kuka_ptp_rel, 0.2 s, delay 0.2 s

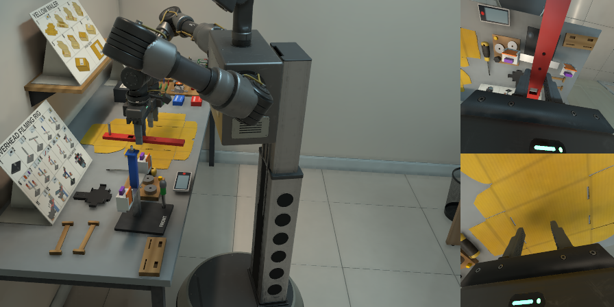R joints 98 69 -125 129 -65 -15 -13, 340 -421 98, 0 0 -100, -36 -93 -1, 53. L joints 124 17 -107 132 -64 19 9, 380 117 307, 0 0 -100, 27 96 0, 28. Torso joints 772. Base. Camera 338 1418 1002, -16 -85 -50, -99 16 4

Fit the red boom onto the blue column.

R: PTP_REL {A1 0.01, A2 0.11, A3 -0.01, A4 0.04, A5 0.02, A6 -0.03, A7 -0.08}
L: PTP_REL {A1 -1.12, A2 -0.14, A3 -0.50, A4 0.39, A5 -0.01, A6 -1.56, A7 0.21}
L: GRIP(0.0)
